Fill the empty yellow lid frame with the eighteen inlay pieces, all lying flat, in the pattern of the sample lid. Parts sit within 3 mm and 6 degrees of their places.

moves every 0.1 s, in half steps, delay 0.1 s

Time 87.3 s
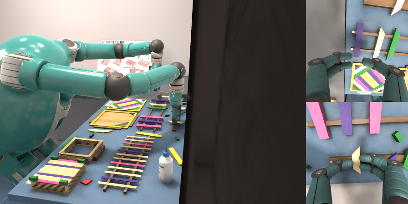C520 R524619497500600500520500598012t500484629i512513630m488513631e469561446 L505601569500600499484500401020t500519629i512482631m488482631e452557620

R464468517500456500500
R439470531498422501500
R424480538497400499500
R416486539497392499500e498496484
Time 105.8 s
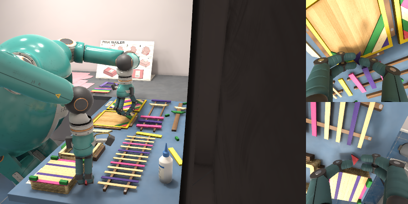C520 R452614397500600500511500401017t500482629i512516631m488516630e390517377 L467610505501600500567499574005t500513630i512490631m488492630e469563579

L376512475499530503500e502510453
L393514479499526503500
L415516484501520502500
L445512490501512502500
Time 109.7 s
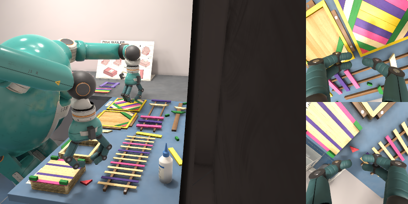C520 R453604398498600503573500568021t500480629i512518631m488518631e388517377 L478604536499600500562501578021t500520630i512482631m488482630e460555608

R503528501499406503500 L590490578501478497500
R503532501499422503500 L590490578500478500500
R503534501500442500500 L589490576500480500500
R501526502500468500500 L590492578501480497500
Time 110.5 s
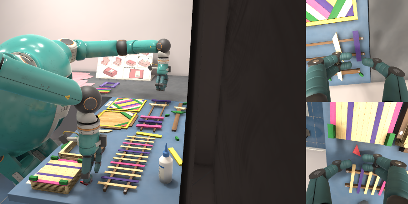C520 R454614398495600500502500600021t500480629i512518631m488518631e394522375 L515600568499600500537501593021t500520630i512482631m488482630e457551614

L516504514
hold
hold
L500500500
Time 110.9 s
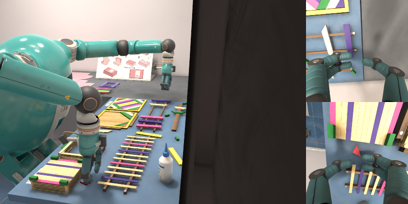C520 R454614398495600500502500600021t500480629i512518631m488518631e394522375 L519601572499600500533500594021t500520630i512482631m488482630e458551612

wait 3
R492504501
R484508502
R482512502500502500500
R484516504
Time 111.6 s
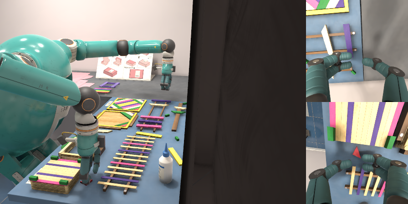C520 R452615398495600500502500600021t500480629i512518631m488518631e393521375 L520601572500600500533500594021t500520630i512482631m488482630e458551612

R490522502
R496524501
R498518501
R500512500
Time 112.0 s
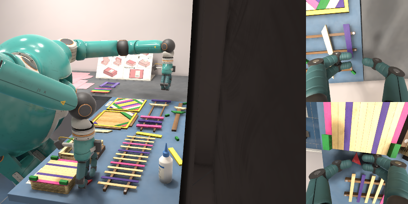C520 R450619398495600500503500600021t500480629i512518631m488518631e393522375 L520601572500600500533500594021t500520630i512482631m488482630e458551612

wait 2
R500500500
hold
Rt500505500i500496500m500496500
Rt500506500i500495500m500495500
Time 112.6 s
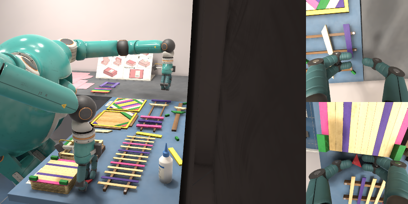C520 R450621398495600500503500600021t500480629i512518631m488518631e394522375 L520601572500600500533500594021t500520630i512482631m488482630e458551612

Ri500495500m500495500
Rt500501500i500495500m500495500
Rt500499499i500499499m500499499
Rt500502498i500498498m500498498
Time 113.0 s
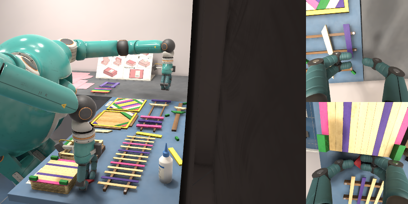C520 R450621398495600500503500600013t500484630i512514631m488514631e394522375 L520601572500600500533500594021t500520630i512482631m488482630e458551612

R501498502
R504486511500506500500t500503498i500498499
R510474526500514500500t500503499m500499500
R523466558500530500500
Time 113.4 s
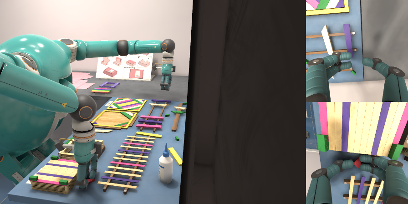C520 R450620399495600500504500600012t500484629i512513630m488514630e394522375 L520601572500600500533500594021t500520630i512482631m488482630e458551612

R534464590500546500500t500502500i500499500
R537470608500556500500t500502499
R534478613502560499500i500498499m500498500
R528484613502562499500t500503499i500497499e586552509
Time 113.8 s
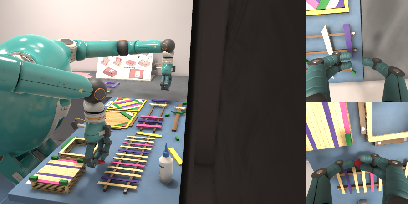C520 R456612417496600501534501594012t500485629i512513630m488514630e402528374 L520601572500600500533500594021t500520630i512482631m488482630e458551612

R524486615500564500500e599552522
R521490616500564500500m500497499e603550531
R515494618502564499500t500503498
R509494618500566500500
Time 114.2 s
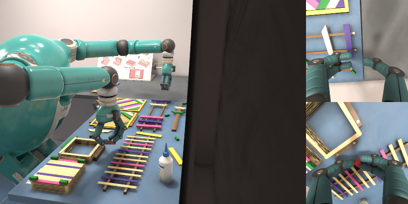C520 R462609441497600503572500569011t500485630i512513631m488514631e423540378 L520601572500600500533500594021t500520630i512482631m488482630e458551612

R503494620500568500500
R499498620502568499500
R492500618502566499500
R484500621500568500500e587522600
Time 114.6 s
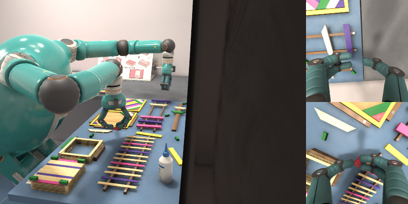C520 R463608467499600503596500528011t500485630i512513631m488513631e445550393 L520601572500600500533500594021t500520630i512482631m488482630e458551612

R479502618501568502500
R474504616501568502500
R467506616500568500500
R462506614500566500500
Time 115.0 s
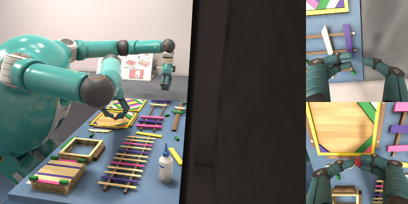C520 R459609493500600502598501479011t500485630i512513631m488513631e462555416 L520601572500600500533500594021t500520630i512482631m488482630e458551612

R455508612500566500500
R452512609502564499500
R449516601503560501500
R455520582501550502500
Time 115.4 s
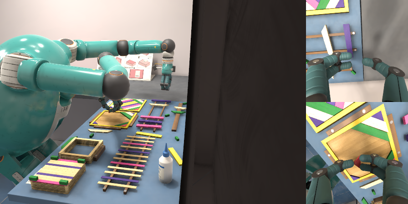C520 R450611517502600501577499436011t500485630i512513631m488513631e469559444 L520601572500600500533500594021t500520630i512482631m488482630e458551612

R465522562501538502500e492528571
R481518535502522499500m500498499e489542540
R492512513502510499500i500498499e487548517
R499506503e492532503
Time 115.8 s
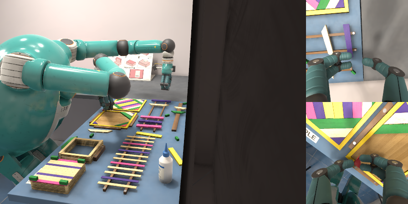C520 R442615531502600501556500417011t500485630i512513631m488514631e468565460 L520601572500600500533500594021t500520630i512482631m488482630e458551612

R500502500
hold
hold
hold
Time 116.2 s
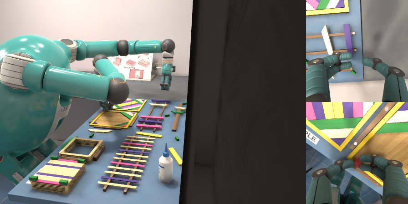C520 R442616531502600501555500416011t500485630i512513631m488514631e467569461 L520601572500600500533500594021t500520630i512482631m488482630e458551612

R505504502498502501500
R508506505498504501500
R506508504500504500500
R503508503
R503512501500502500500
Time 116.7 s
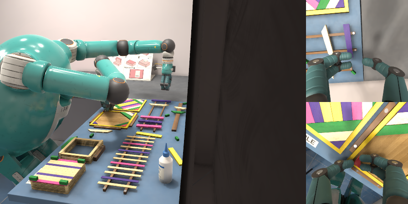C520 R443617532501600501553500415011t500485630i512513631m488514631e466569461 L520601572500600500533500594021t500520630i512482631m488482630e458551612

R501514502
R497510503
R495502508e495512508
Rt500502499i500497499
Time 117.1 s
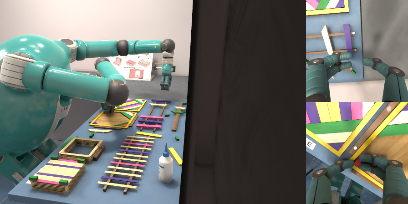C520 R443619532501600500552500415012t500485629i512514631m488514631e466571461 L520601572500600500533500594021t500520630i512482631m488482630e458551612

Rm500497499
hold
hold
Ri500498499m500498499 L506488487
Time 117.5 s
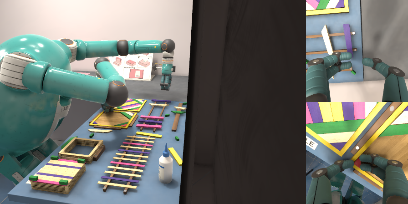C520 R442619533501600501552500415012t500485629i512513631m488514631e465572462 L520601572500600500533500594021t500520630i512482631m488482630e458551612

Rt500501500i500499500m500499500 L514480469
Rt500499500i500501500m500501500 L532494435
R501498497t500498500i500503500m500502500 L547516406
R505490483500496500500t500496500i500504500m500504500 L550536392
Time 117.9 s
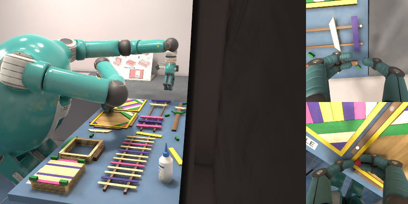C520 R442619533501600500552500415012t500485629i512514631m488514631e465572462 L524600562499600500533500594021t500520630i512482631m488482630e462551606

R508478463500488500500i500504500 L549544399
R517472430500478500500 L539546420
R527472397500470500500e513452389 L529540439
R532476378498464501500e505444366 L517528464
